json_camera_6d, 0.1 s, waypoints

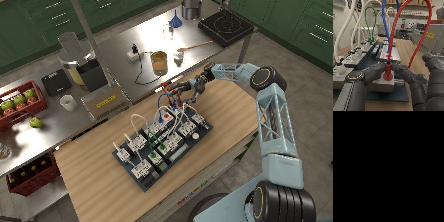R 94 -67 1237, -71 68 -21, -69 -59 42, 8, tips 0 -17 174, 30 94 176, 0 15 177, -30 94 176. Base. Camera 1087, -7 -55 -83
{"arm": {"position": [0.094, -0.067, 1.237], "rotation": [-0.161, -0.437, -0.885, -0.690, -0.591, 0.417], "gripper": 0.008, "thumb": [0.000, -0.017, 0.174], "index": [0.030, 0.094, 0.176], "middle": [0.000, 0.015, 0.177], "ring": [-0.030, 0.094, 0.176]}, "base": [0.000, 0.000, 0.000]}

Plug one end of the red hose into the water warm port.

{"arm": {"position": [0.095, -0.066, 1.243], "rotation": [-0.180, -0.421, -0.889, -0.691, -0.589, 0.418], "gripper": 0.000, "thumb": [0.000, 0.013, 0.158], "index": [0.030, 0.094, 0.176], "middle": [0.000, -0.028, 0.150], "ring": [-0.030, 0.094, 0.176]}, "base": [0.000, 0.000, 0.001]}
